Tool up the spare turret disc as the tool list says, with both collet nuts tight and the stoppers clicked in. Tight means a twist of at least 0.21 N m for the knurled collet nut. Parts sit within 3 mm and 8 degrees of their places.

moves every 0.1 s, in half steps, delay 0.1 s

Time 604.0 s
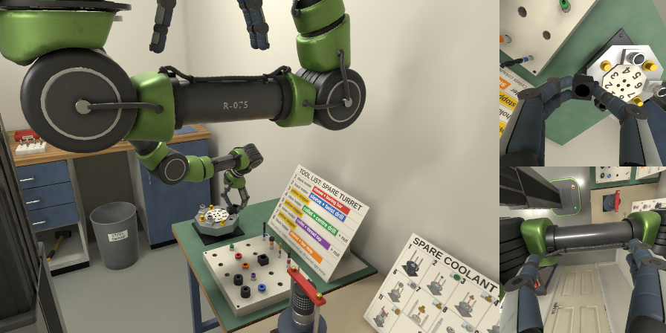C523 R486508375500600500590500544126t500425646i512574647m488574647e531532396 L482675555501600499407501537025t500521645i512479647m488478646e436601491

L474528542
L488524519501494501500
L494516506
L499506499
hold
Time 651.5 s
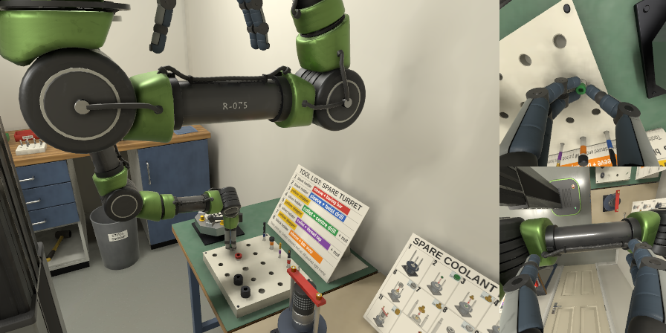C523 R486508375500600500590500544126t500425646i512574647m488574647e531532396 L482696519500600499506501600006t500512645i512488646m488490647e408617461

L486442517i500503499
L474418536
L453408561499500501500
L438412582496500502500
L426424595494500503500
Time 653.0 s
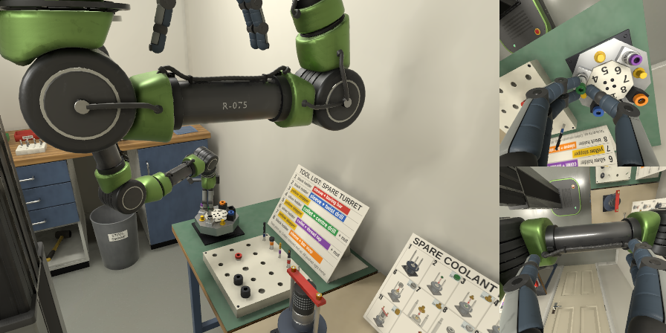C523 R486508375500600500590500544126t500425646i512574647m488574647e531532396 L459675551498600493506507600006t500512646i512488646m488490647e407616468

hold
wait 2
L498500496506500497500
L498502496511500494500
L497506494
L498510496
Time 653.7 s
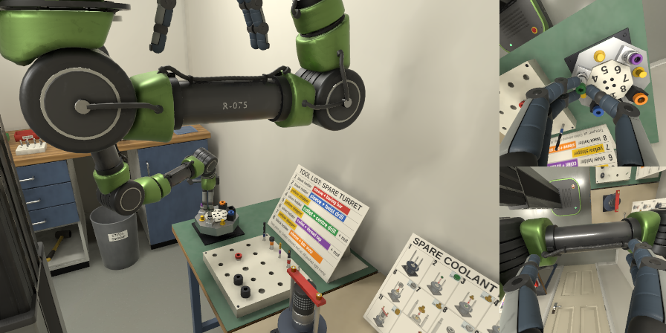C523 R486508375500600500590500544126t500425646i512574647m488574647e531532396 L459676551500600497506503600006t500512646i512488646m488490647e405617465

L499518499
L499526499
L499528499
L499526499
L499516499501500499500
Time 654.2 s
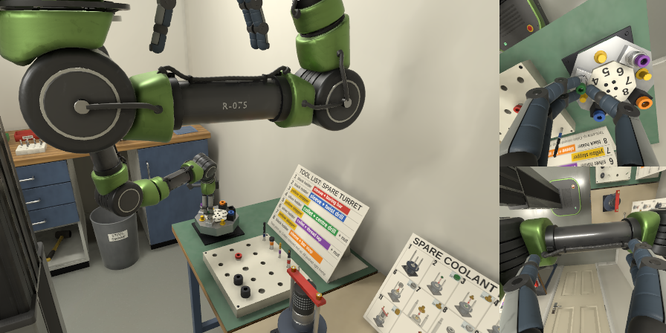C523 R486508375500600500590500544126t500425646i512574647m488574647e531532396 L459681551501600498506502600006t500512646i512488646m488490647e405617465

hold
hold
hold
hold
L499500499t500497499i500502500m500502500
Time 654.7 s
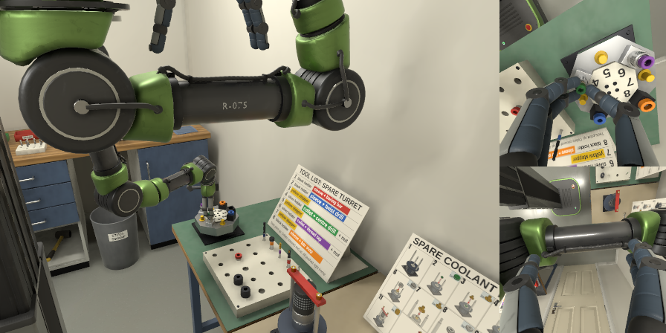C523 R486508375500600500590500544126t500425646i512574647m488574647e531532396 L459682551501600499506501600006t500513646i512488647m488490647e405617465

Lt500499500i500501500m500501500
Lt500501500i500499500m500499500
Lt500502500i500498500m500498500
Lt500503500i500496500m500496500
Lt500504500i500495500m500495500
Lm500495501
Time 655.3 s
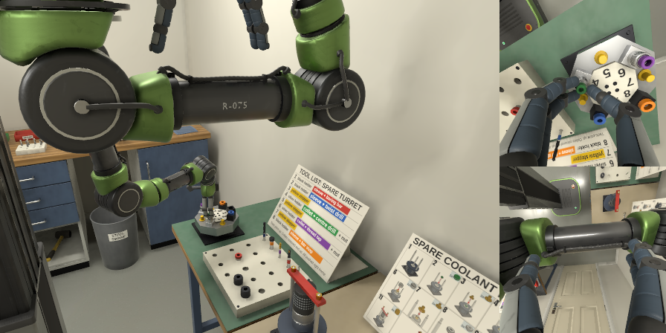C523 R486508375500600500590500544126t500425646i512574647m488574647e531532396 L459682551501600499506501600012t500516646i512485647m488487647e405617465

Li500499500m500497500
Lm500497500
hold
L499496499m500499500
L500486497
L503472491t500503500i500496500m500497500
L519466468500498500500t500507500i500492500m500493500
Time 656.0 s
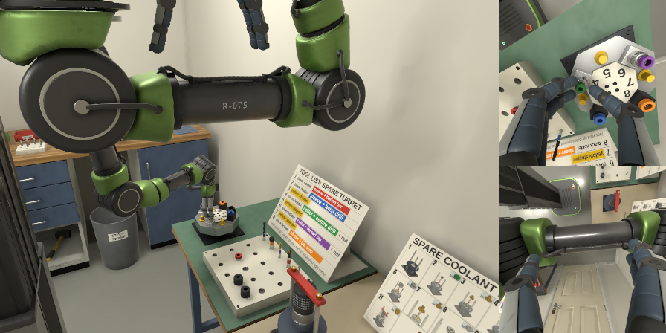C523 R486508375500600500590500544126t500425646i512574647m488574647e531532396 L459681551501600499506501600017t500518646i512484647m488483647e405617465

L538470440500496500500
L559486409500494500500
L570506392501494501500
L575524384501494501500
L575536384499494501500
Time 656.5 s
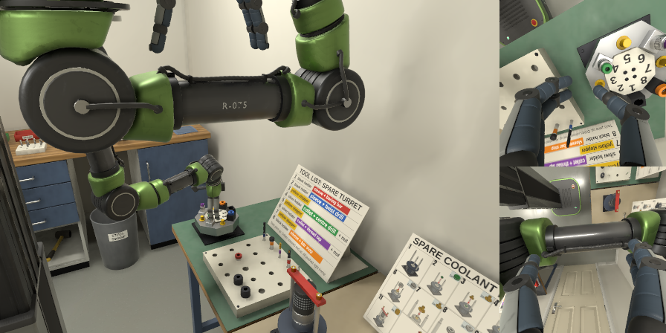C523 R486508375500600500590500544126t500425646i512574647m488574647e531532396 L469678536501600500503500600031t500525646i512476647m488476647e404618460

L577544385500494500500
L574552388500494500500
L570556392500494500500
L561560404
L544558428497496500500
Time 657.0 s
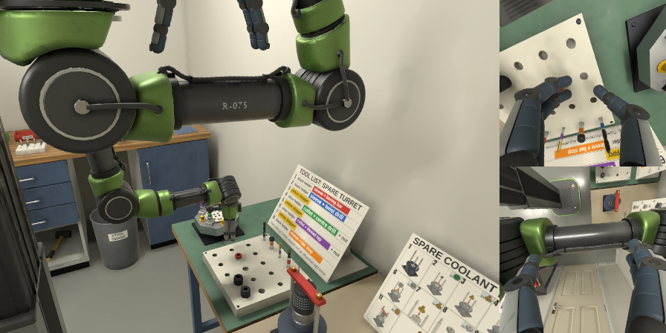C523 R486508375500600500590500544126t500425646i512574647m488574647e531532396 L484688513500600500498500600031t500525646i512476647m488476647e407617459

L527552454
L512538478499498499500
L503526491
hold
hold
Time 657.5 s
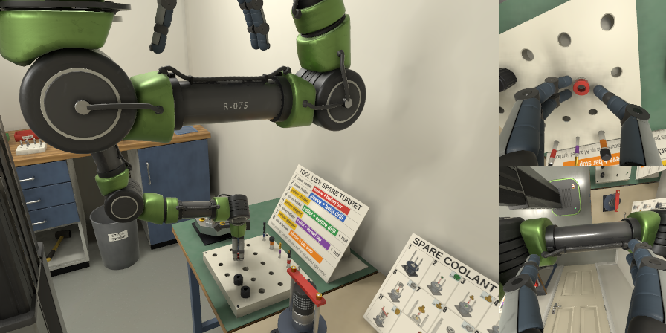C523 R486508375500600500590500544126t500425646i512574647m488574647e531532396 L489697505500600500497500600031t500525646i512476647m488476647e411617459

hold
hold
L499502499t500494500i500505500m500506500
L500504500
Lt500494500i500505500m500506500
Lt500494500i500505500m500506500
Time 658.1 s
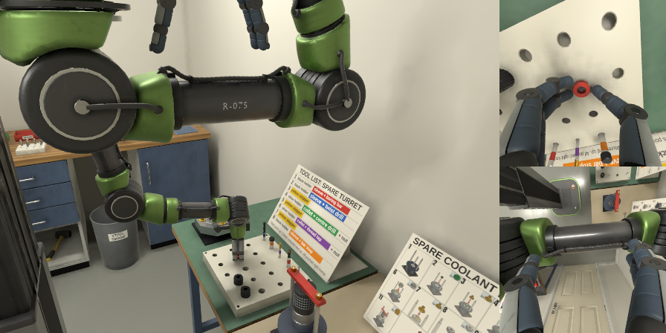C523 R486508375500600500590500544126t500425646i512574647m488574647e531532396 L489698505500600500497500600022t500520646i512480647m488481647e411617460

Lt500494500i500505500m500506500
Lt500499500i500502500m500501500
Lt500496498i500503499m500504498
L499500499t500492496i500505498m500506497
hold
L499496499t500492497i500506498m500507498
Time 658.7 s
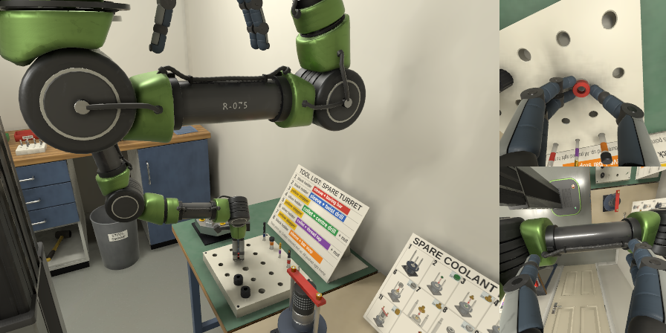C523 R486508375500600500590500544126t500425646i512574647m488574647e531532396 L489698505500600500497500600017t500517646i512482647m488483647e411617460

L499486499
L497472500
L495446514
L492426534
L489418564
